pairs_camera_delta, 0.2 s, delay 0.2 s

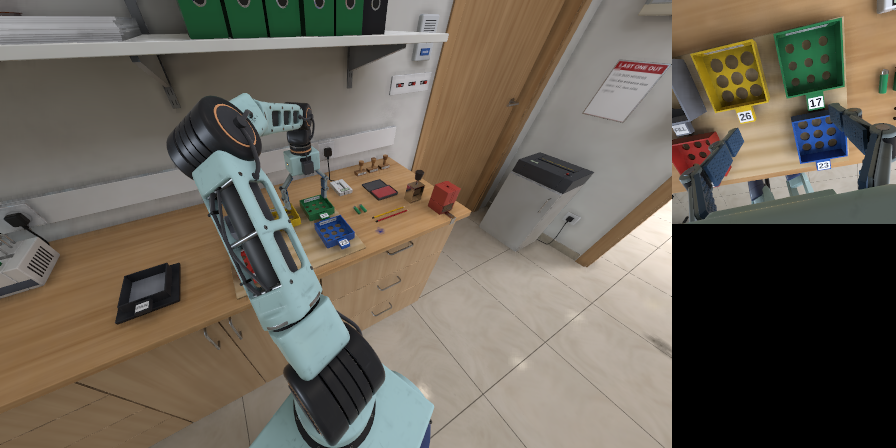R -104 -82 792, 0 75 66, 86 -34 38, 125. Base. Camera 598, 0 -74 -67

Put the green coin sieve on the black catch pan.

position x=+15 y=-18 z=+84 rotation rx=+1.0 ry=+2.2 rz=+2.1
